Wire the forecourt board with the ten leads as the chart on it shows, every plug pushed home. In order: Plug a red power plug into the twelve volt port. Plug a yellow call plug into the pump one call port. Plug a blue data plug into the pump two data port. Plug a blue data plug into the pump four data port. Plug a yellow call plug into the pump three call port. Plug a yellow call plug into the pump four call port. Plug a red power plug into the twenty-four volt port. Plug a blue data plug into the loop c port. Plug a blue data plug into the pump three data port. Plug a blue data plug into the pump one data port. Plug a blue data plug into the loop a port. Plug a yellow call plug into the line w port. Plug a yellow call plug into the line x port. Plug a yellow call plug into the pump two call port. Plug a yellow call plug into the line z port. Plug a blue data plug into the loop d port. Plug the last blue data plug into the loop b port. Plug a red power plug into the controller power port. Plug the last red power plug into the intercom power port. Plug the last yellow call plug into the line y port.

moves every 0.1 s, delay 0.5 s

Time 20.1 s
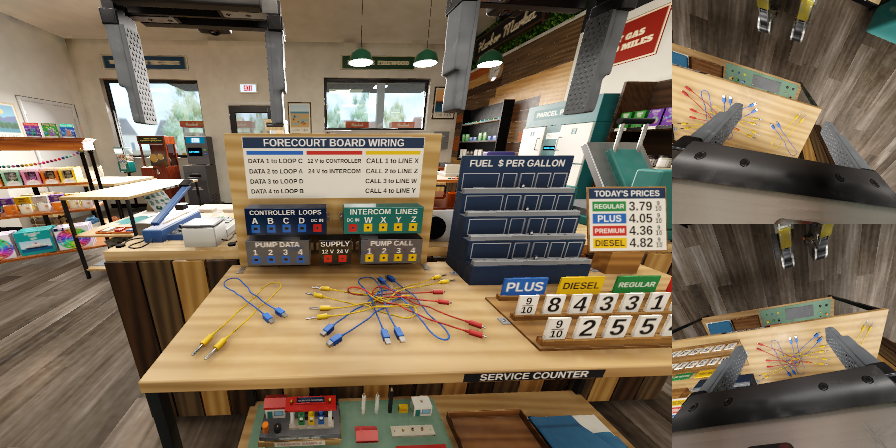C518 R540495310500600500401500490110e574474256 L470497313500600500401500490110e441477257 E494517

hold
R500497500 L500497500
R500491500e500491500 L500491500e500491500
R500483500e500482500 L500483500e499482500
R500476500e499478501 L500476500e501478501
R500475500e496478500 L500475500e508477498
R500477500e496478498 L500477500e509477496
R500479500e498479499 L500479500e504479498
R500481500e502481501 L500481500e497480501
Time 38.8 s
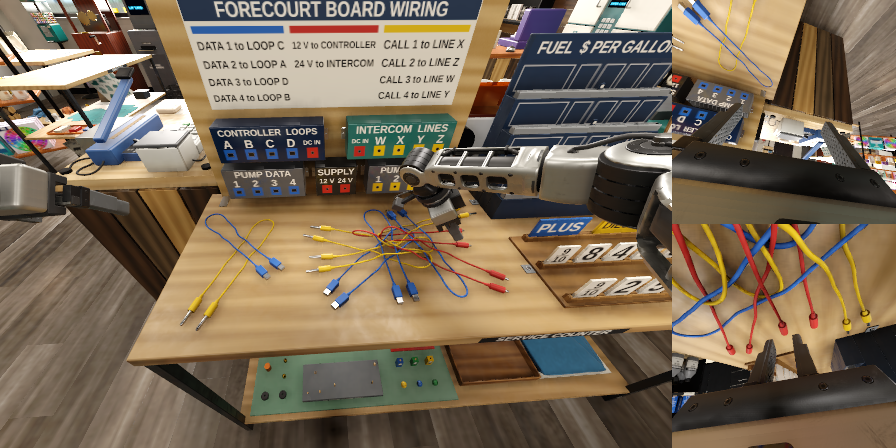C544 R574608354560580495509500600025e585539306 L404562320492577564401500487110e370543229 E492543

R510514499
R506512499500500498500
R502510500
R500508500
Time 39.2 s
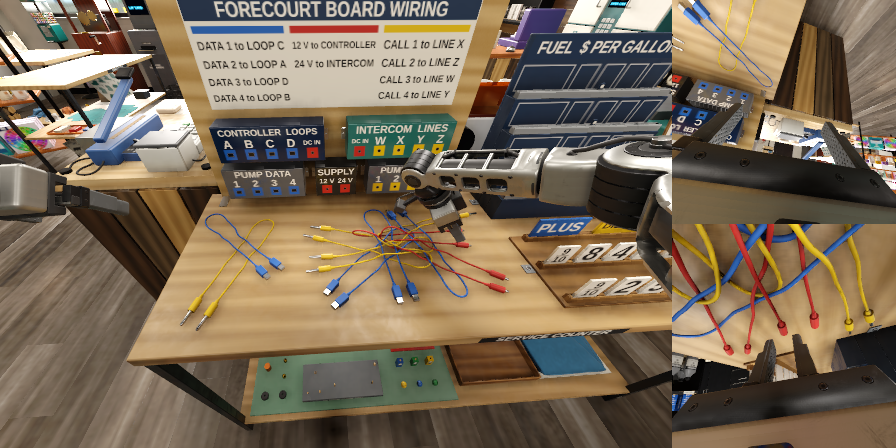C544 R576609354561579494509500600025e585540306 L404562320492577564401500487110e370543229 E492543

R500504500
R500502500
hold
R500500500500500500475
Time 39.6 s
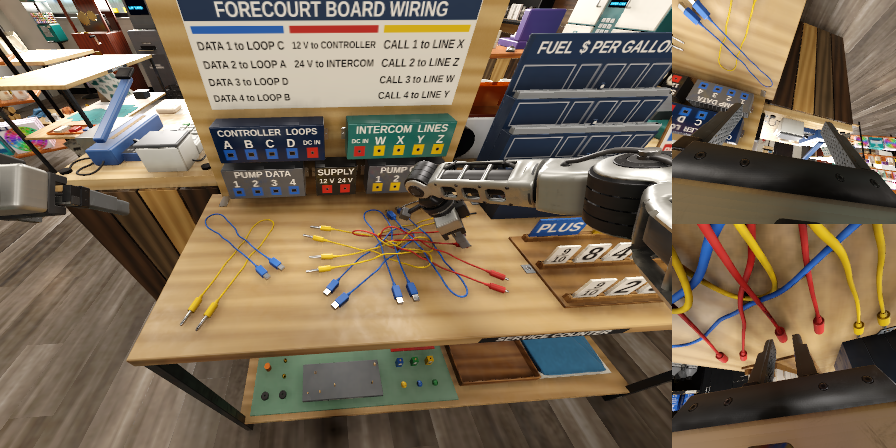C544 R580615354564577493511500599025e585543305 L404562320492577564401500487110e370543229 E492543

hold
hold
hold
hold
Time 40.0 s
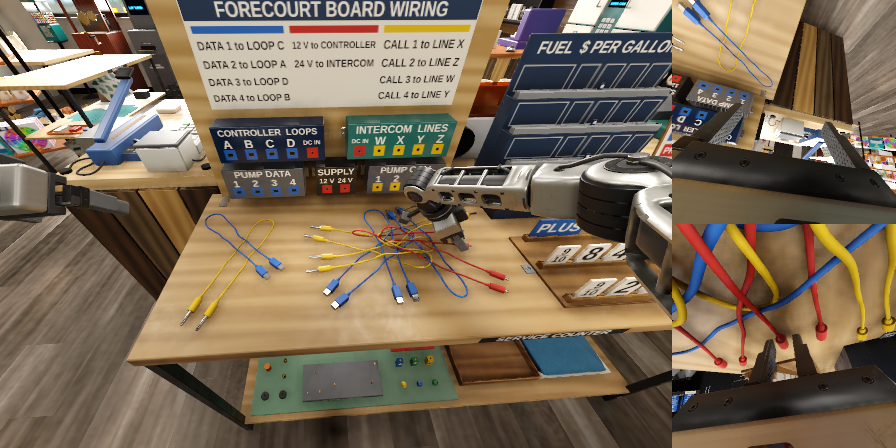C544 R580617354564576493511500599025e584545306 L404562320492577564401500487110e370543229 E492543

hold
R500499500
R499497500
R496492501
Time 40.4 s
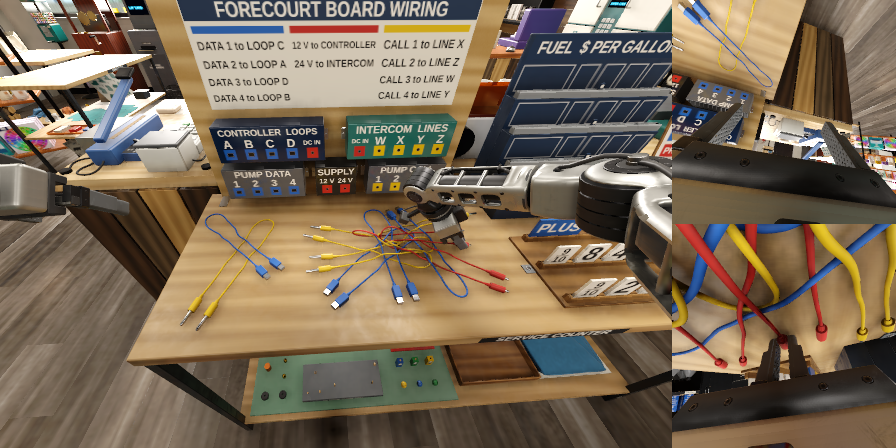C544 R580617354564576493511500599013e584545306 L404562320492577564401500487110e370543229 E492543

R492487502500498500500
R486484503500494500500e497489503
R480483505500491500500e493487505
R475485508499487500500
R472488510499484500500
R471490511500482500500
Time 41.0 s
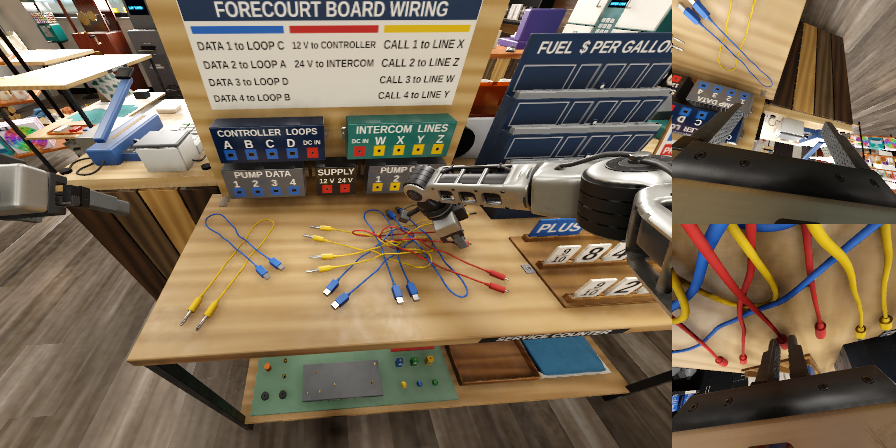C544 R580616354564576493511500599013e584544306 L404562320492577564401500487110e370543229 E492543

R470491510501481500500
R469492510500482500500
R469492511500482500500
R469494511500481500500
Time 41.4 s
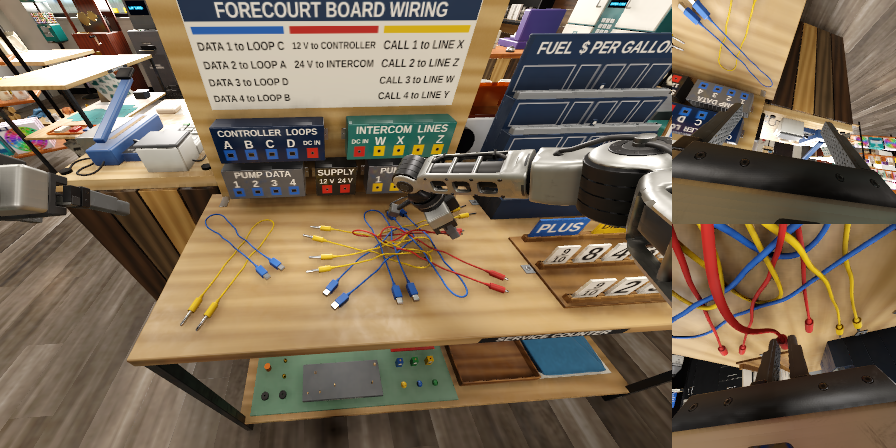C544 R572609356564576501498500600013e582539307 L404562320492577564401500487110e370543229 E492543

R469495511500481500500e488494504
R469495511501481499500e486492504
R469495511501481500500
R469495511500482500500
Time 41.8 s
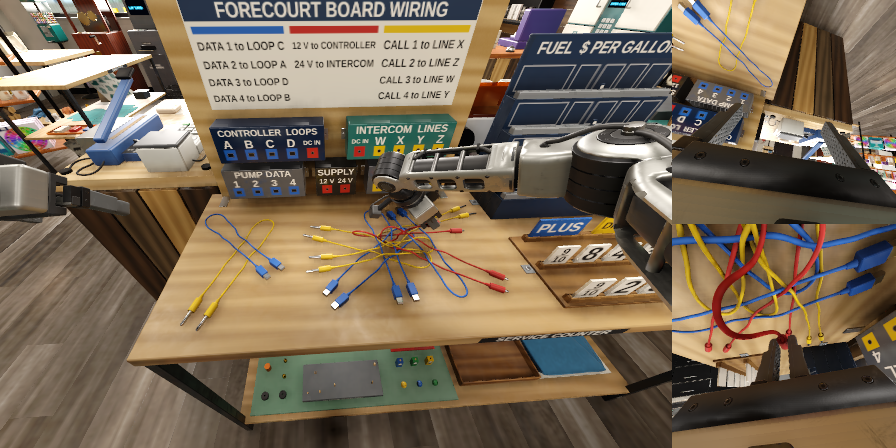C544 R559605361562576519471500596013e578537309 L404562320492577564401500487110e370543229 E492543

R469495511500482500500
R468495511500481500500
R468495511500481500500
R469495511501481500500
